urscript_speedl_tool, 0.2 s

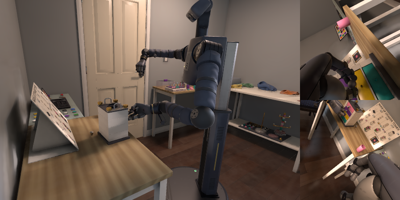R -65 170 1485, 0 100 -1, -34 -1 -94, 29, tips 15 25 124, 24 69 125, 6 69 125, -10 40 66, -22 40 59. L -111 351 883, -77 26 -58, 60 0 -80, 11, tips 14 -33 124, 24 -59 126, 6 -60 125, -10 -42 56, -22 -42 51. Base. Camera 437, 1 26 97, 100 -3 0

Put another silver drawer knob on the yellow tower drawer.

speedl(in_tool([0.000, 0.000, 0.000, 0.00, 0.00, 0.00]), a=5) # right
rq_move(178) # right
set_thumb([0.000, 0.000, 0.000]) # right
set_index([0.000, 0.000, 0.000]) # right
set_middle([0.000, 0.000, 0.000]) # right
set_ring([0.000, 0.000, 0.000]) # right
set_little([0.000, 0.000, 0.000]) # right
speedl(in_tool([0.019, 0.001, 0.020, 0.00, 0.00, 0.00]), a=5) # left
rq_move(255) # left
set_thumb([0.000, 0.000, 0.000]) # left
set_index([0.000, 0.000, 0.000]) # left
set_middle([0.000, 0.000, 0.000]) # left
set_ring([0.000, 0.000, 0.000]) # left
set_little([0.000, 0.000, 0.000]) # left
set_base([0.000, 0.000, 0.00])
